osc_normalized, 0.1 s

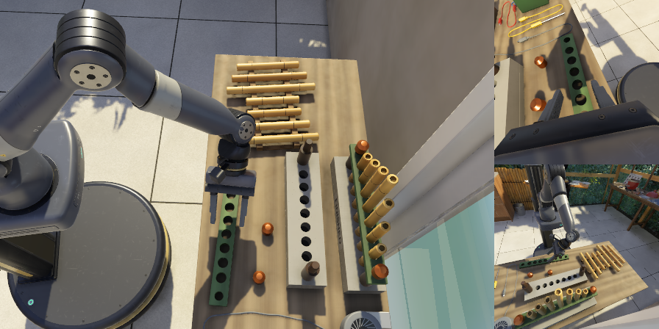R 529 -150 44, -18 -69 -71, -97 24 1, 57. Base. Camera 508 -436 903, 9 44 -89, 99 -15 3

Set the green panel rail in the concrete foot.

[-0.010, -0.042, -0.041, 0.001, -0.004, -0.001, 0.01, 0.000, 0.000, 0.000]
